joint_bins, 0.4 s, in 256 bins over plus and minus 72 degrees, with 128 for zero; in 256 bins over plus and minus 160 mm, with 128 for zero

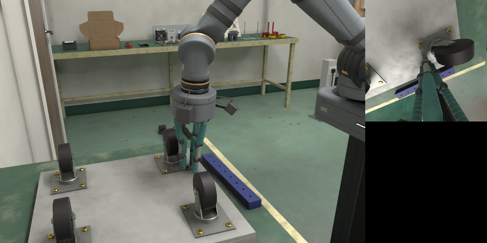R joints -44 62 37 105 -18 40 -44, 538 -31 827, 4 -9 -100, 38 -92 10, 19. Torso joints 696. Base. Camera 754 651 1215, -26 -90 -36, -96 29 -2

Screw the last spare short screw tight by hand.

141 122 121 142 148 116 24 38 127 128 128 128
